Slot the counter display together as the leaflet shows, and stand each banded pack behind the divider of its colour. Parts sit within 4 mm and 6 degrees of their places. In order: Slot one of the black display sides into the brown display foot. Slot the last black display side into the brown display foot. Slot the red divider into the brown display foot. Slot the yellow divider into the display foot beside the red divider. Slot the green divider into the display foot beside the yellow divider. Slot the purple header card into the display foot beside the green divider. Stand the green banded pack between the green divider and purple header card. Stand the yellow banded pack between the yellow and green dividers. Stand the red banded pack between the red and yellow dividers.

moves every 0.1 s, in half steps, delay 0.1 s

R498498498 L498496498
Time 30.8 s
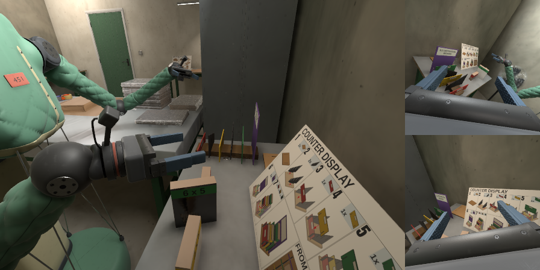C527 R494548335590507543543490410110e349623289 L479541515544507410414473456110e346599571

E509505
E529517
E548528
E551529
E535520
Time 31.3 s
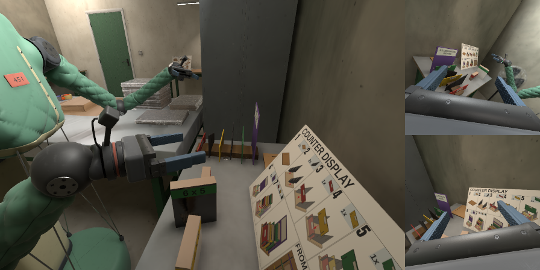C527 R494548335590507543543490410110e349623289 L479541515544507410414473456110e346599571

hold
hold
hold
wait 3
R498496500
R498488500e508492503 L498490500e507492497
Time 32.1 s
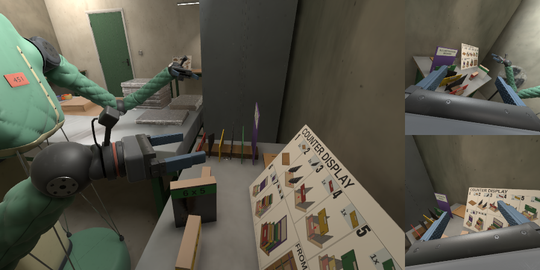C527 R494548335590507543543490410110e349623289 L479541515544507410414473456110e346599571

R498476500e506478503 L498476500e507480497
R496464497e506466501 L496462499e507466497
R496454497e510460502 L496452497e508458499
R496444497e516456500 L496444497e512454500
R498446500e514456500 L498448500e510456498
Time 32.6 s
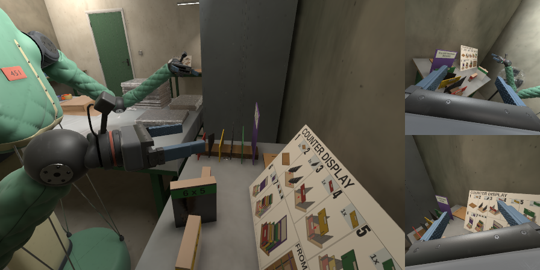C527 R494540335590507543543490410110e350614289 L479533515544507410414473456110e346590572

R498454500e508456501 L498454500e509458497
R498458500e506458503 L498456500e507458497
R498458498e506458503 L496456497e507460497
R498456498e508458503 L496456497e509460497
R496454497e510458502 L498454500e509458497
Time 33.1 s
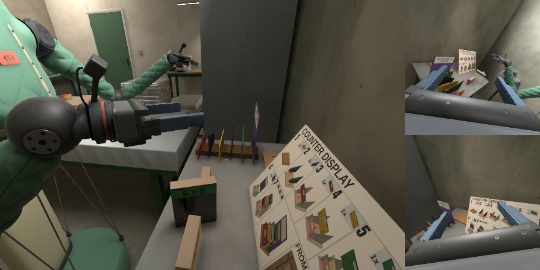C527 R494529335590507543543490410110e350605289 L479522515544507410414473456110e346581572

R496454499e510458502 L498454500e510458498
R498458500e508460501 L498458500e509460495
R498458500e508460503 L498458498e509460495
R498456498e508458503 L498456498e509458497
R496458497e506458503 L496458499e507460497
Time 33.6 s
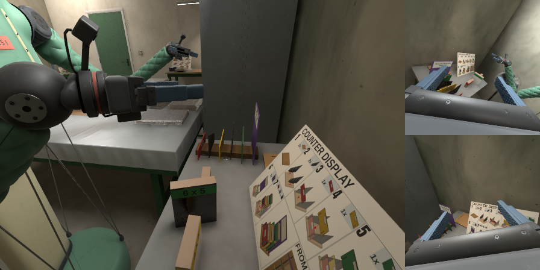C527 R494518335590507543543490410110e350594289 L479510515544507410414473456110e346569572

R496462497e504460503 L496462499e505462495
R496470499e499462504 L496470497e505466493
R498482500e501478504 L498482498e507480493
hold
hold
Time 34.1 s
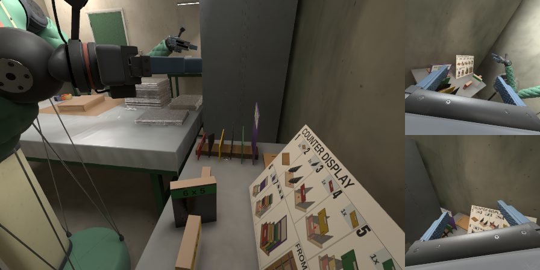C527 R494509335590507543543489410110e348584289 L479502515544507410414473456110e345560571

L498494500
hold
hold
R491512503498500500500 L505488491501498506500
R484534510495500503500 L523476479504498515500
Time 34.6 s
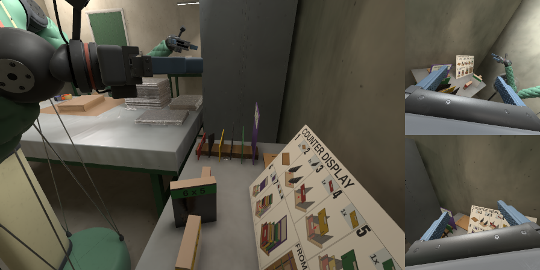C527 R494509335590507543543490410110e349584289 L480502515544507410414473456110e345560571

R475560518491498505500 L540460464507496523500
R468578525489496506500 L550450449510492530500
R461588528487496508500 L548444437513488534500
R455590531486496510500 L542442427515486533500e593424514
R448592532486494510500 L531444418515482531500e593428502
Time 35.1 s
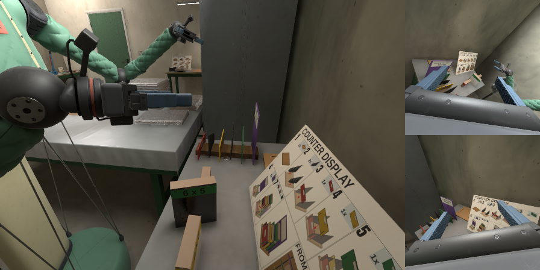C527 R488527341589515543545484412110e336586290 L490493504545523414425458449110e361545578

R444592532486494510500 L522448408518480529500e592430496
R442588532486492510500 L508460406520478525500e584434491
R440588533486492510500 L495472402523478524500e582442482
R438584533486492510500 L478490406523476520500e570454478
R434580534488492512500 L465512410526476516500
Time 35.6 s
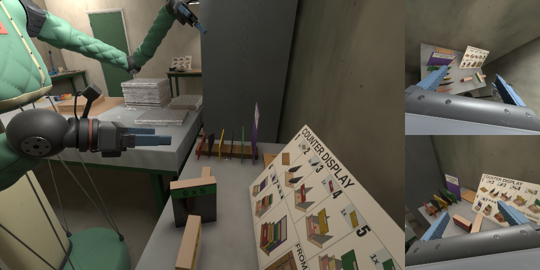C527 R473552350584529545552477418110e316585291 L495482480550550429448452429110e383527577

R432578536488492512500 L452536428528478512500
R427576537488490512500e448484496 L444554447531478509500
R423574539488490512500e451480490 L441570475531480507500
R421572538488490514500e453482493 L443580501533482507500
R421568540490488515500e458486498 L455576529533484507500
